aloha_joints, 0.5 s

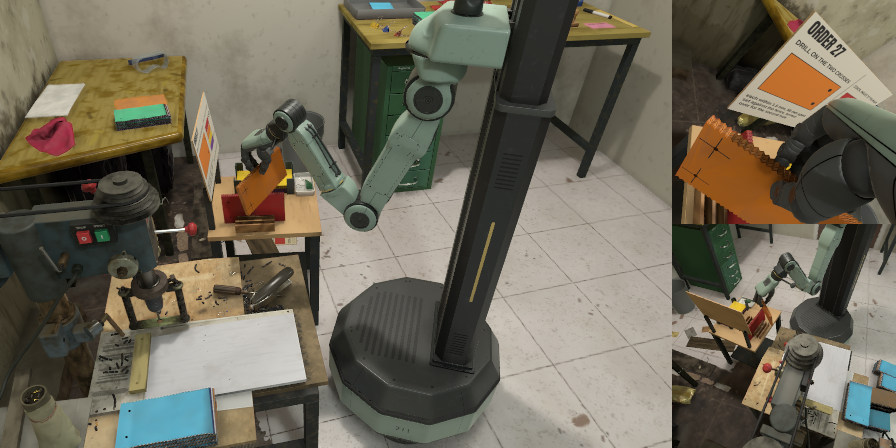R joints 2 14 133 -20 -110 -2, 552 -74 750, -3 -20 -98, 96 -29 3, 7, tips 20 54 146, 30 81 149, 8 80 149, -13 52 68. Torso joints 379. Base. Camera 60 1142 1561, 16 -77 -62, -97 -23 3
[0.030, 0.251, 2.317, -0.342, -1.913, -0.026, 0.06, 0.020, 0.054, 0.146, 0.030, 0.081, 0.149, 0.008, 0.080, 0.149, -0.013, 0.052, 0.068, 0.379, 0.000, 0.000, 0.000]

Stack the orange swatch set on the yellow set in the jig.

[0.242, 0.441, 2.010, -0.414, -1.875, 0.340, 0.00, 0.022, 0.075, 0.136, 0.029, 0.069, 0.146, 0.007, 0.069, 0.145, -0.013, 0.052, 0.068, 0.379, 0.000, 0.000, -0.001]
